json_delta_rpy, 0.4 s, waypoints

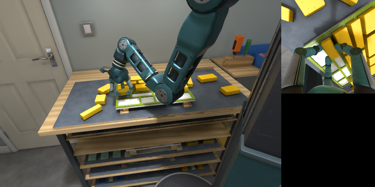R 454 -79 971, 8 -22 -97, -41 -90 17, 37, tips 0 -25 152, 26 15 153, -22 13 152. Base. Camera 12 450 1404, 44 -70 -55, -86 -50 -5

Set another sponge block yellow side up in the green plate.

{"arm": {"position": {"x": 0.7, "y": 3.3, "z": -8.7}, "rotation": {"roll": -0.3, "pitch": -0.4, "yaw": 0.6}, "grip": 0.15, "thumb": {"thumb_x": 0.0, "thumb_y": 3.9, "thumb_z": -1.4}, "index": {"index_x": -10.0, "index_y": -7.0, "index_z": -4.0}, "middle": {"middle_x": 5.2, "middle_y": 0.9, "middle_z": -1.0}}}
